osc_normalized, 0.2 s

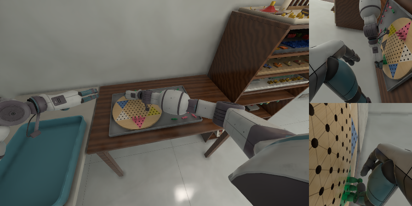R 902 -186 54, 81 -27 -52, 38 92 12, 9, tips 24 38 133, 26 79 135, 9 54 93. L 730 112 266, 72 -24 -66, 12 97 -22, 119, tips 21 14 152, 30 -130 154, 6 -130 154. Base. Camera 187 -35 685, 62 -30 -72, -44 -90 0

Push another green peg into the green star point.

[-0.059, -0.008, 0.083, 0.043, 0.026, -0.042, 0.85, 0.000, 0.000, 0.000, 0.000, 0.000, 0.000, 0.000, 0.000, 0.000, 0.000, 0.000, 0.000, 0.000, 0.000, 0.000, -1.00, 0.000, 0.000, 0.000, 0.000, 0.000, 0.000, 0.000, 0.000, 0.000, 0.000, 0.000, 0.000]
